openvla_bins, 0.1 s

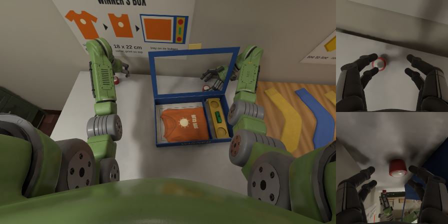R 219 -153 786, -64 40 66, 8 88 -46, 75, tips 18 -45 146, 18 45 146, -18 46 147, -18 -46 146. L -279 -220 784, -5 8 100, 99 -12 6, 64, tips 18 40 147, 18 -40 146, -18 -40 147, -18 40 147. Base. Camera 674, 0 -44 -90

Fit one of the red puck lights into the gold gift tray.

126 128 128 128 128 128 151 128 128 128 128 128 128 128 128 128 128 128 128 128 128 128 128 128 128 131 128 128 128 128 128 128 128 128 128 128 128 128 128 128 128
